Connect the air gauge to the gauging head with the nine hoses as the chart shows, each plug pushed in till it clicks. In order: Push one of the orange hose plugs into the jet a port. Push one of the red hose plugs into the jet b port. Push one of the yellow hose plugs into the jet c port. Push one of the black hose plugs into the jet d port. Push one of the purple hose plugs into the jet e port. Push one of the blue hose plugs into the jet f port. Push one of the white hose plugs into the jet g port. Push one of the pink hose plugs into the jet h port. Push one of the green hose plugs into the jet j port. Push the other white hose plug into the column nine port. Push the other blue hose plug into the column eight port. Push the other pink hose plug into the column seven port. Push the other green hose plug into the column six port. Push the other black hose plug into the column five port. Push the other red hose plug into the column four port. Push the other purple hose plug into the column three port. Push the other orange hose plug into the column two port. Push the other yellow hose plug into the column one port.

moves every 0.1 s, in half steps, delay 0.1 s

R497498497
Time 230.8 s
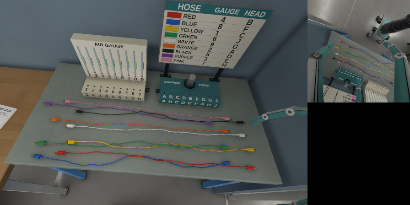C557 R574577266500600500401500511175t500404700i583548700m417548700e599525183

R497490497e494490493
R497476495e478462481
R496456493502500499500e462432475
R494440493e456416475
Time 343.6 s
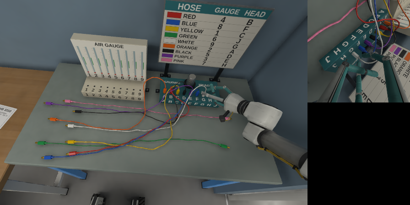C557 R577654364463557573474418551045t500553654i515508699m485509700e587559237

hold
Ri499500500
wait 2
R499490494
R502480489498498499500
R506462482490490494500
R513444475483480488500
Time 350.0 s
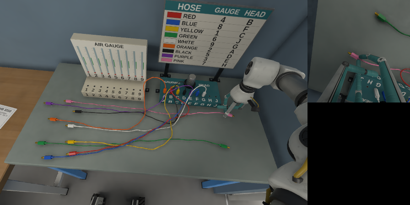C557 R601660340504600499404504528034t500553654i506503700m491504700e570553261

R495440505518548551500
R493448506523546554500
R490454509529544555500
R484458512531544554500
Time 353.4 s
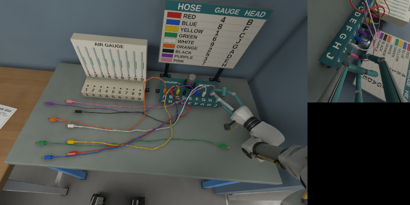C557 R586650363455521587502403524034t500553654i506503700m491504700e581564251

R497480497
R497468497e497488503
R496462499e498486500
R496462499e498484499
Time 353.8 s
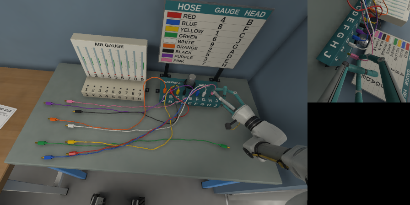C557 R586648362455521587502403524034t500553654i506503700m491504700e581562250

R498470499
R497480497
hold
hold
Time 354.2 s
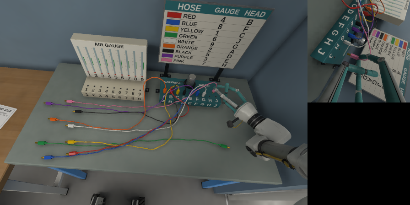C557 R585643363455521587502403524034t500553654i506503700m491504700e580558249

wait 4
R497494497
hold
hold
R498496499
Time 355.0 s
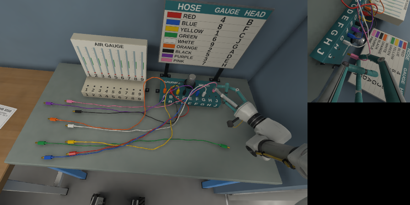C557 R585642363455521587502403524034t500553654i506503700m491504700e580557249

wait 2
R495502497e524532472
R495516497e554572424
R501530496e564602405
R505534495e549606421
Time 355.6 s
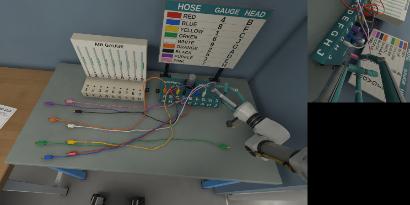C557 R584644363455521587502403524034t500553654i506503700m491504700e584561243

R503520497e528580452
Re513548476
hold
hold
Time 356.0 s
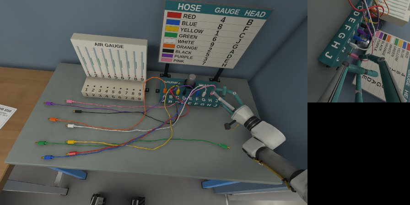C557 R586649363455521587502403524034t500553654i506503700m491504700e591576231

hold
hold
hold
R497504497502500500500
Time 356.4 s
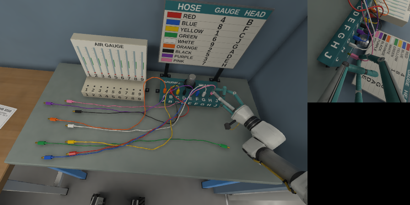C557 R585649363455521587502403524034t500553654i506503700m491504700e592576230

R497512497e493508522
R496514499e490504529
R496508501e489500533
R497504503e487496534
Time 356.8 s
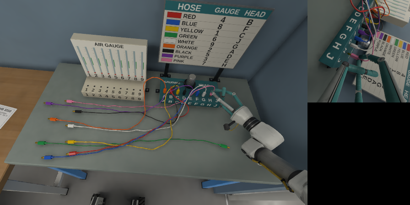C557 R585651363455520587502403523034t500553654i506503700m491504700e591577232

R497502503e488498529
R498506499e489500531
R499508496e490504529
R499506494
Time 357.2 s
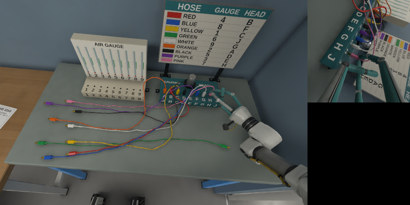C557 R585652364455520587502403523034t500553654i506503700m491504700e589575236

R499504496
R497502497
R497502497500500500500
hold
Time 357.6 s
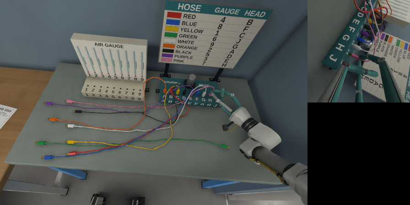C557 R585653363455520587502403523035t500553654i506504700m491506700e589575238

hold
hold
R498496499490500492500
R498496499481498482500
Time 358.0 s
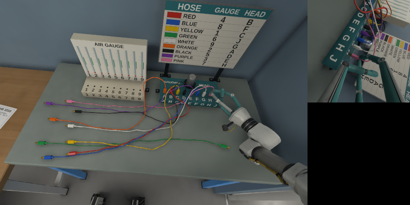C557 R585653363455520587502403523035t500553654i506505700m491507700e589575238

R496494499474498475500
R497496497471498474500
R498500499471498474500
R499502496471498474500
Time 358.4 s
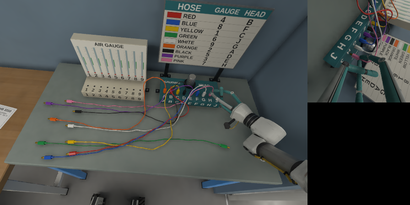C557 R585653363457535583491407535036t500553654i507506701m491508701e588567237

R500504498472498476500
R499508496477500479500
R499514496484500485500
R501524494
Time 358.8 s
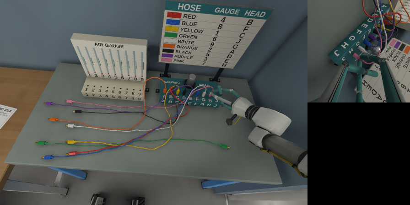C557 R585655363462553576478415548038t500553654i507508701m491509701e583557241

R502530491
R502532491
R502530491
R504528491
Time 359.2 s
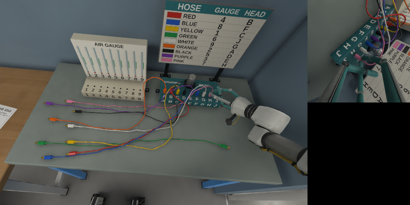C557 R586656362464556575475417550045t500553654i506514701m491515701e583557242

R504526491
R504524489
hold
hold
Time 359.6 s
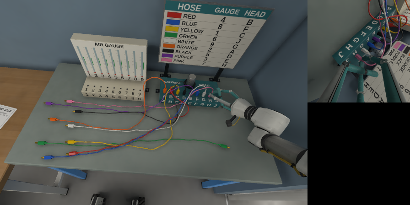C557 R586658362464556575475417550046t500553654i506515701m490516701e583558242

hold
R498504499
R495492503
R494482508
R492478508
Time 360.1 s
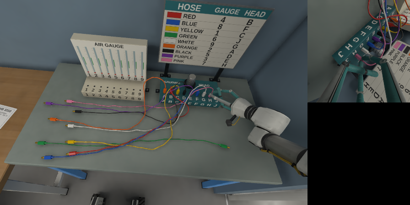C557 R586657362464556575475417550043t500553654i507512701m491513701e583557242

R493482504i490493496m509494497
R494486501i490498497m509499497
Ri489500497m509502498
Ri488500497
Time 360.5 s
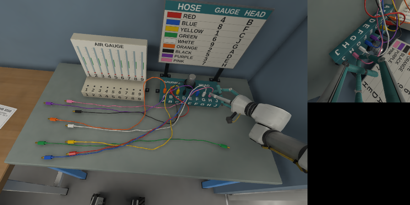C557 R585655363464557574475418552035t500553654i506504700m491505700e582555243

Ri486499497
Ri485498496
hold
Ri508504500m497502500
Ri513508500m496503500
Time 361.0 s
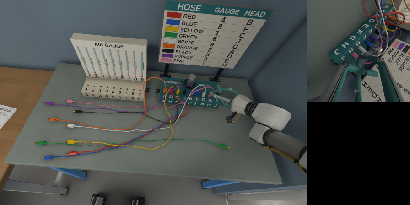C557 R585654363464557574475418552034t500553654i505503701m490505701e582554242

Ri513508499m495503500
Ri506504500m498501500
Ri498499499m500500499
Ri496497499
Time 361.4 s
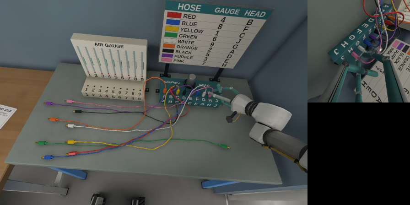C557 R585654364464557574475418551047t500553654i517510700m486508701e582554242

hold
Ri498499500
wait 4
R497498497
hold
hold
hold
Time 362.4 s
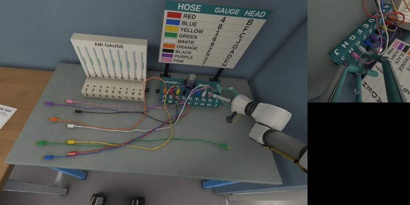C557 R585654363464557574475418551043t500553654i513508700m487507700e582555242

R499488494
R502478489498498499500e491486506
R503454477493494496500e476454510
R502430463483490490500
R497410443469480481500e430396526
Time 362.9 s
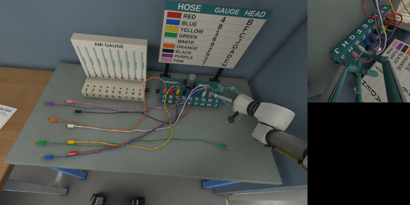C557 R586652362464558573474419552043t500553654i513508700m487507700e581551242

R494400428457472473500e414390528
R486408411446466463500e408398529
R477424401441462456500e413414524
R467452393437460451500e438436506
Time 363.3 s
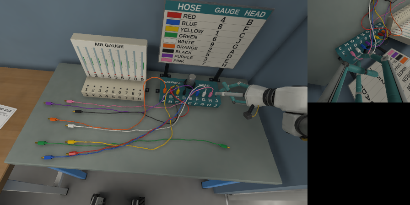C557 R585639352464574557459433561043t500553654i513508700m487507700e567531245

R460476390440458446500e465458492
R460502390443458441500e484476485
R461524392447458438500e492488492
R462544400452458435500e496500507
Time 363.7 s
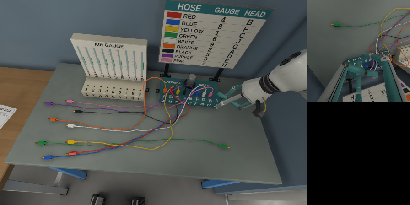C557 R580634328484598516426478563043t500554654i513508700m487508700e558520242

R466562407458458434500e496512526
R475578420464460434500e498528546
R486590429469462437500e498544564
R498588449478470450500e501554567
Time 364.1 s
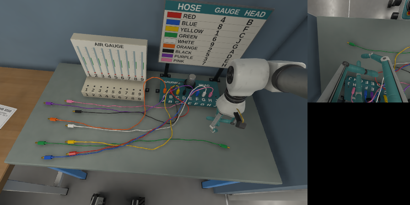C557 R576644310523597490413525543043t500553654i513508700m487508700e557520244

R506580462485478462500e504554561
R509558475493488477500e511548540
R509538484495494489500e519538520
R504518491e522528505
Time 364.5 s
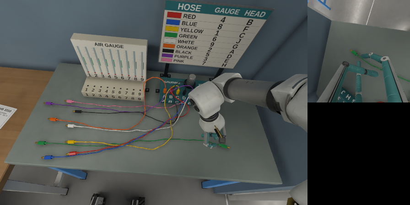C557 R579658302548586485418550526043t500553654i513508700m487508700e557527254

Re522522497
hold
R498498499
hold
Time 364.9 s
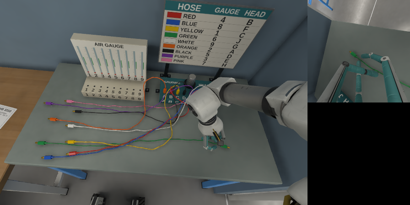C557 R580660301549586485418552525043t500553654i513508700m487508700e560531255

hold
hold
R504502499e516512496
R511506502e525522494
R523516503500498500500e539538491
